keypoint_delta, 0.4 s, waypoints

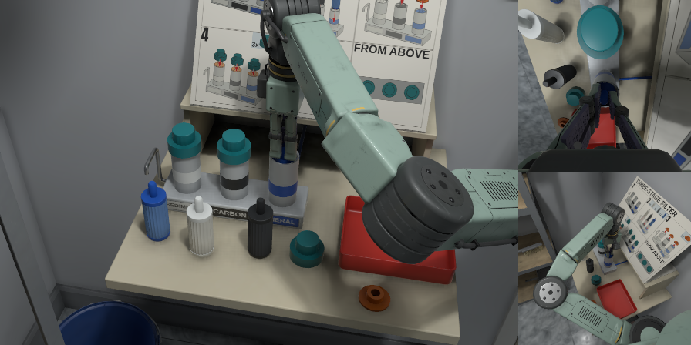R 53 635 818, 0 100 0, 25 0 97, 12. Base. Camera 791, 1 65 76, 100 -1 0

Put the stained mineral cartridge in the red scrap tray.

R500497500501500504499500496 B500500500
